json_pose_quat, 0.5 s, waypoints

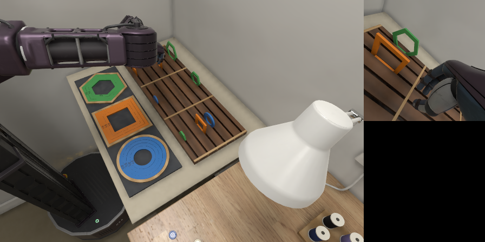R 528 -129 975, -9 2 -100, 96 -26 -9, 15, tips 13 25 105, 20 53 106, 5 53 105, -8 34 55, -18 33 50. Base. Camera 78 -711 1567, 42 40 -82, 68 -73 -1
{"arm": {"position": [0.528, -0.129, 0.975], "rotation": [0.035, -0.792, -0.609, 0.030], "gripper": 0.015, "thumb": [0.013, 0.025, 0.105], "index": [0.020, 0.053, 0.106], "middle": [0.005, 0.053, 0.105], "ring": [-0.008, 0.034, 0.055], "little": [-0.018, 0.033, 0.050]}, "base": [0.000, 0.000, 0.000]}

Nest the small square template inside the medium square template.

{"arm": {"position": [0.607, -0.050, 0.988], "rotation": [0.001, -0.795, -0.606, 0.001], "gripper": 0.016}}
